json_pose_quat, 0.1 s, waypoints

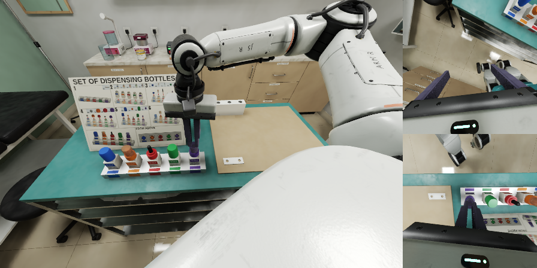R 386 -196 141, 0 0 -100, 66 75 0, 12. L 329 311 250, 0 0 -100, 0 -100 0, 128. Base. Head -36 46. Camera 134 -47 480, 56 -41 -72, -59 -81 0
{"right": {"position": [0.386, -0.196, 0.141], "rotation": [0.002, -0.353, -0.936, 0.001], "gripper": 0.012}, "left": {"position": [0.329, 0.311, 0.250], "rotation": [0.001, 1.000, 0.001, 0.001], "gripper": 0.128}, "base": [0.000, 0.000, 0.000], "head": [-0.627, 0.803]}

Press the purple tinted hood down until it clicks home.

{"right": {"position": [0.385, -0.196, 0.149], "rotation": [0.001, -0.357, -0.934, 0.002]}, "left": {"position": [0.330, 0.309, 0.250]}, "head": [-0.622, 0.801]}
